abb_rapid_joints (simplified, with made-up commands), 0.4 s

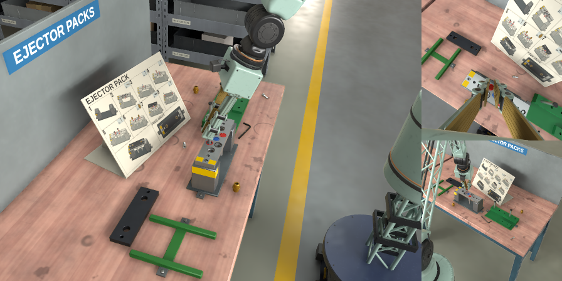R joints 68 39 114 -1 7 1, 339 -755 163, 13 -32 -94, -93 -38 0, 13. Torso joints 234. Camera 1184 -546 821, -76 -18 -63, -28 96 6
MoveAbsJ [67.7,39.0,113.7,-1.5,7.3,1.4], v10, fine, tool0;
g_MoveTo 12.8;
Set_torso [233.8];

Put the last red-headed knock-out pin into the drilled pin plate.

MoveAbsJ [67.7,40.6,113.9,-2.3,5.6,2.3], v60, fine, tool0;
g_MoveTo 0.0;
